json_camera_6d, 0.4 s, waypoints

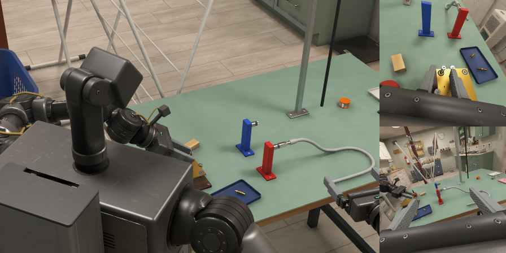R 370 117 1440, -28 -51 81, 96 -15 24, 110. L -5 78 1752, 80 38 46, 19 57 -80, 30. Camera 1149, 2 -81 -58
{"right": {"position": [0.370, 0.117, 1.440], "rotation": [-0.002, -0.849, -0.529, 0.959, -0.151, 0.238], "gripper": 0.110}, "left": {"position": [-0.005, 0.078, 1.752], "rotation": [0.571, -0.728, -0.380, 0.192, 0.568, -0.800], "gripper": 0.030}}

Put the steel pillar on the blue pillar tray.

{"right": {"position": [0.369, 0.116, 1.441], "rotation": [-0.003, -0.849, -0.529, 0.960, -0.151, 0.237], "gripper": 0.110}, "left": {"position": [-0.006, 0.078, 1.754], "rotation": [0.570, -0.729, -0.379, 0.192, 0.566, -0.802], "gripper": 0.030}}
